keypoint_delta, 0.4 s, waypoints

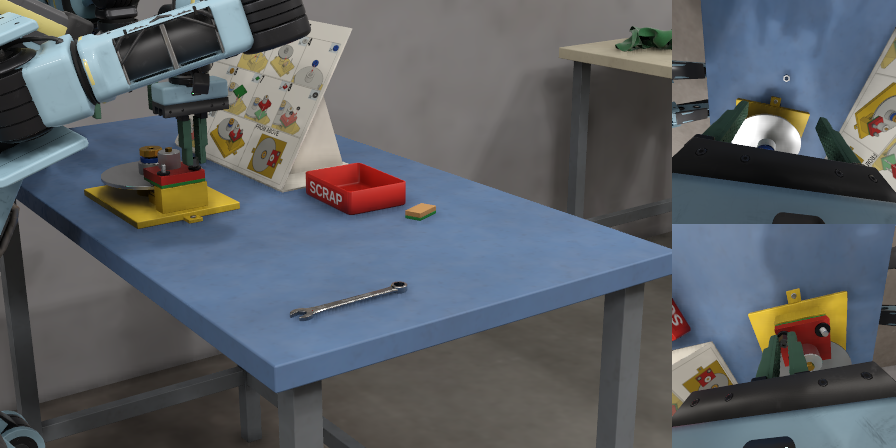R -235 441 1717, 0 100 1, -84 0 -54, 12. L -378 400 1912, 0 100 1, 84 -1 54, 95. Base. Camera 533, -1 31 95, 100 2 0

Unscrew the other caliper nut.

R499500500476500505527500500 L500500500 B500500500
